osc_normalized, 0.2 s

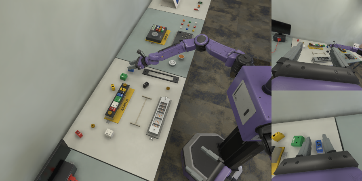R 742 -480 59, 81 -20 -56, -25 -97 0, 40. L 455 325 362, 71 -70 -7, -68 -71 19, 94. Base. Camera 705 583 1178, 0 -59 -80, -100 0 1

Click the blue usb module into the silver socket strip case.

[-0.001, -0.005, -0.057, 0.000, 0.000, 0.000, 0.16, 0.000, 0.000, 0.000, 0.000, 0.000, 0.000, -1.00, 0.000, 0.000, 0.000]
